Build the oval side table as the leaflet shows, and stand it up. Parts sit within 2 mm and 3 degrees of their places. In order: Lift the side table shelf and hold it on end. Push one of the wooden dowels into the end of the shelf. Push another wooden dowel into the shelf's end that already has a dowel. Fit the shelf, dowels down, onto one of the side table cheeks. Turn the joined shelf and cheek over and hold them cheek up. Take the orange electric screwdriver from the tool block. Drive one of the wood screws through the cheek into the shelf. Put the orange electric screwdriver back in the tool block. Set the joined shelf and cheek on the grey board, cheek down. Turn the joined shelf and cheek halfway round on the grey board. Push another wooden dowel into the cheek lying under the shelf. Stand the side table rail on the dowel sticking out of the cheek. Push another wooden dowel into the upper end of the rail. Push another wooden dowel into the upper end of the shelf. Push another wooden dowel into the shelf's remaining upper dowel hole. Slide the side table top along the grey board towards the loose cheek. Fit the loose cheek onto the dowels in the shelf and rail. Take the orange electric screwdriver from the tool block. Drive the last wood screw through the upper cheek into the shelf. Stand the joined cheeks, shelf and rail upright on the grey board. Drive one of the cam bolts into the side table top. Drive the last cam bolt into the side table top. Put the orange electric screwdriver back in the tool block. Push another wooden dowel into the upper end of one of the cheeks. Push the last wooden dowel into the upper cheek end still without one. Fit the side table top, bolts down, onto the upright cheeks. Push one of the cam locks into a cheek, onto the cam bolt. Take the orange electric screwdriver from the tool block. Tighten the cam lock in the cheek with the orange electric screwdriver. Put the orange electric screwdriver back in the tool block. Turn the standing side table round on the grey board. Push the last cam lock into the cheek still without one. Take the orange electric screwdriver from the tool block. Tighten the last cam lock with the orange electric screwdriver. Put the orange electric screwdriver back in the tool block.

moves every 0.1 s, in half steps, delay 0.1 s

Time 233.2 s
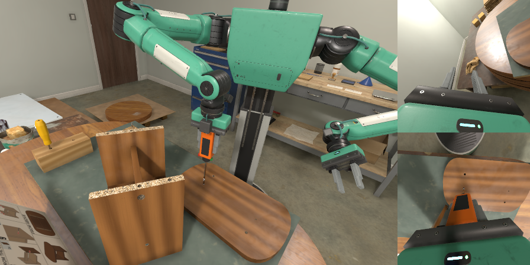C532 R512601384500600500589500455042e443516440 L615606352480529406449578535040e711555405

R496482507
R492462512
R482450524
R460464546500504500500
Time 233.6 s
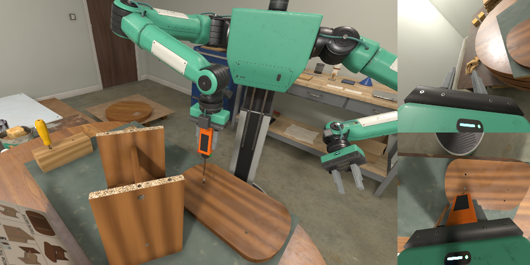C532 R510595386500600501589500454042e441513444 L615606352480529406449578535040e711555405

R436484568500506500500e450492570
R423496576500506500500e445492585
R423498578500506500500
R424498579500506500500
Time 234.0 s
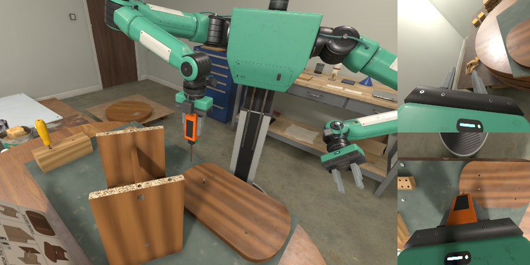C532 R492593404501600500586500449042e429511463 L614606352480529406449578535040e711555405

R425496577500504500500
R425496577500504500500
R427496577502506501500e469506612
R427496577502506501500e476508614
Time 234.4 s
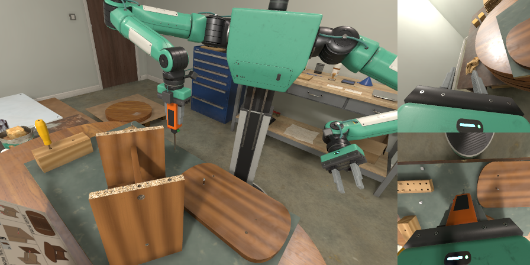C532 R478593419501600500584499446042e420514488 L615606352480529406449578535040e711555405

R425496577499506502500e485516619
R424498579499506502500e495522620
R425496577502506501500e502526620
R426494575502506501500e508530620
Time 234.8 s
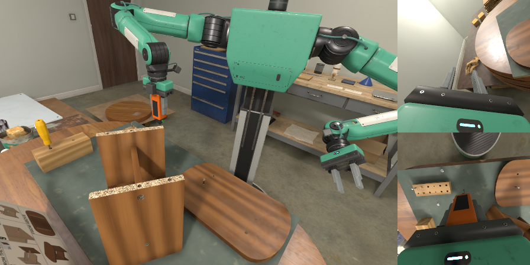C532 R459593437501600500581500442042e418519516 L614606352480529406449578535040e711555405

R426496575500506500500e518532621
R425496577500506500500
R425496577502506501500
R426496575501506503500
